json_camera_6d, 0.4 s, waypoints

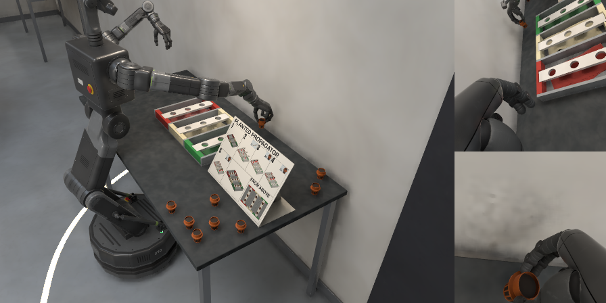R 185 -170 2025, 0 81 59, 100 -5 7, 29, tips 15 24 124, 24 66 125, 7 70 126, -10 42 56, -22 41 51. L -384 -628 2266, -1 81 58, -81 -35 47, 72, tips 15 -3 124, 24 -90 126, 6 -90 125, -10 -40 66, -21 -39 60. Base. Camera 1157, 1 -81 -59
{"right": {"position": [0.185, -0.170, 2.025], "rotation": [-0.082, -0.585, 0.807, 0.997, -0.047, 0.067], "gripper": 0.029, "thumb": [0.015, 0.024, 0.124], "index": [0.024, 0.066, 0.125], "middle": [0.007, 0.070, 0.126], "ring": [-0.010, 0.042, 0.056], "little": [-0.022, 0.041, 0.051]}, "left": {"position": [-0.384, -0.628, 2.266], "rotation": [-0.582, 0.469, -0.664, -0.813, -0.346, 0.468], "gripper": 0.072, "thumb": [0.015, -0.003, 0.124], "index": [0.024, -0.090, 0.126], "middle": [0.006, -0.090, 0.125], "ring": [-0.010, -0.040, 0.066], "little": [-0.021, -0.039, 0.060]}, "base": [0.000, 0.000, 0.000]}

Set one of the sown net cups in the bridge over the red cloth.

{"right": {"position": [0.061, -0.244, 2.094], "rotation": [-0.330, -0.554, 0.764, 0.944, -0.186, 0.272], "gripper": 0.015, "thumb": [0.015, 0.032, 0.123], "index": [0.023, 0.064, 0.125], "middle": [0.006, 0.065, 0.124], "ring": [-0.011, 0.043, 0.057], "little": [-0.021, 0.041, 0.052]}, "left": {"position": [-0.384, -0.628, 2.266], "rotation": [-0.582, 0.469, -0.665, -0.813, -0.346, 0.468], "gripper": 0.072, "thumb": [0.015, -0.003, 0.124], "index": [0.024, -0.091, 0.126], "middle": [0.006, -0.090, 0.125], "ring": [-0.010, -0.040, 0.066], "little": [-0.021, -0.039, 0.060]}, "base": [0.000, 0.000, 0.000]}
